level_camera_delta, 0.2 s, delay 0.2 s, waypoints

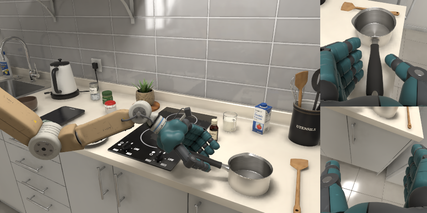R 101 519 365, 36 56 74, 93 -22 -29, 156, tips 0 -96 181, 43 93 184, 14 93 184, -14 93 184, -43 93 184. L 134 501 733, 79 59 -18, -23 0 -97, 53, tips 0 40 180, 43 -38 183, 14 -38 183, -14 -38 183, -43 -38 183. Camera 1488, -1 39 92, 100 3 0

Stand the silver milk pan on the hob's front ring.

R500500501500500500500 L499499500500500500481t500488500i500512500m500512500r500512500l500512500
